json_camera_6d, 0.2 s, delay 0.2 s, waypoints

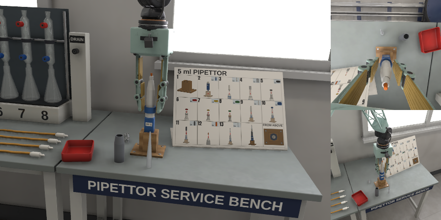R -49 -20 964, -5 96 28, -97 -11 22, 48. Base. Camera 430, 5 -96 -29
{"arm": {"position": [-0.049, -0.020, 0.964], "rotation": [-0.243, 0.265, -0.933, -0.969, -0.111, 0.221], "gripper": 0.048}, "base": [0.000, 0.000, 0.000]}

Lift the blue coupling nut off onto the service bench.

{"arm": {"position": [-0.048, -0.020, 0.965], "rotation": [-0.781, 0.144, -0.608, -0.622, -0.257, 0.739], "gripper": 0.048}, "base": [0.001, 0.000, 0.000]}
